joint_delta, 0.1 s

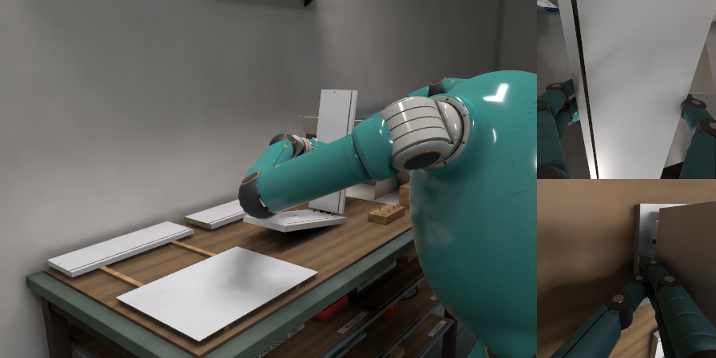R joints 99 57 -104 80 139 -47 -81, 539 -133 34, -5 54 -84, -12 83 54, 0, tips 0 25 141, 12 24 157, -12 23 157. L joints 71 36 -47 91 -67 34 40, 523 -124 216, 9 -98 -19, 100 9 1, 111, tips 0 69 145, 12 -59 147, -12 -59 146. Torso joints 450. Base. Camera -387 979 480, 71 -66 -24, -68 -73 -3

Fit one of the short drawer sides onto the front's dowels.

R505502497502495498505500t500507494i500493500m500489499 L497500499497500505497485t500457502i500533499m500534499 B500500500
